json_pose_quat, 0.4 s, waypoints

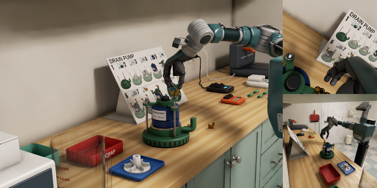R 539 -79 194, 0 0 -100, 99 -13 0, 28, tips 15 25 124, 24 68 125, 6 68 125, -10 40 66, -21 39 60. Camera -275 1090 523, 62 -74 -25, -77 -63 -3
{"arm": {"position": [0.539, -0.079, 0.194], "rotation": [0.000, -0.753, -0.659, -0.003], "gripper": 0.028, "thumb": [0.015, 0.025, 0.124], "index": [0.024, 0.068, 0.125], "middle": [0.006, 0.068, 0.125], "ring": [-0.010, 0.040, 0.066], "little": [-0.021, 0.039, 0.060]}}

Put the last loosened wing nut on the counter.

{"arm": {"position": [0.539, -0.078, 0.169], "rotation": [0.000, -0.742, -0.670, 0.000], "gripper": 0.018, "thumb": [0.015, 0.030, 0.124], "index": [0.024, 0.063, 0.125], "middle": [0.006, 0.063, 0.125], "ring": [-0.010, 0.039, 0.066]}}
